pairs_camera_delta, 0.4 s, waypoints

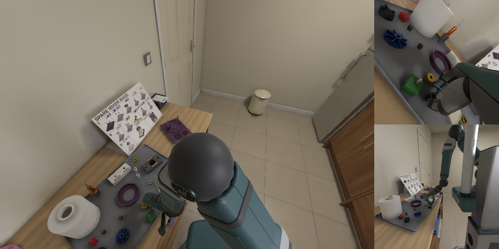R -153 378 681, 1 62 79, -91 -33 27, 10, tips 15 34 124, 23 59 126, 6 58 125. Base. Camera 780, 0 -70 -71

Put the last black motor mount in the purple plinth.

position x=+13 y=-73 z=+34 rotation rx=-0.2 ry=+6.7 rz=+6.9 grip=-10 thumb thumb_x=+1 thumb_y=+9 thumb_z=-2 index index_x=+0 index_y=-5 index_z=-2 middle middle_x=+0 middle_y=-5 middle_z=-2 | base forward=+0 left=+0 turn_left=+0.0
